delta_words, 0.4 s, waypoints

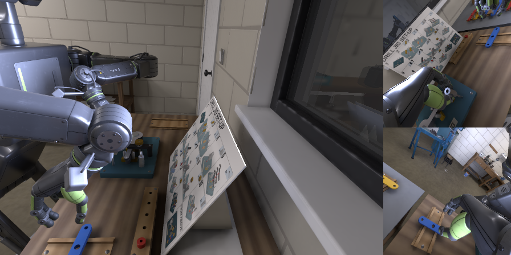R -231 353 299, -1 100 0, -100 -1 -5, 37, tips 15 21 125, 24 73 125, 7 73 125, -10 40 66, -21 39 59. L -254 359 618, 1 100 -2, -89 2 45, 11, tips 16 -33 124, 24 -58 126, 6 -59 125, -11 -43 56, -22 -42 51. Base. Camera 478, 2 43 90, 100 -6 0

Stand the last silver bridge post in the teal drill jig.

R tipaway 0 open 1t500500500i500500500m500500500r500500500l500500500 L down 4 close 11t501485496i498508497m500507497r500501500l501501500 B500500500
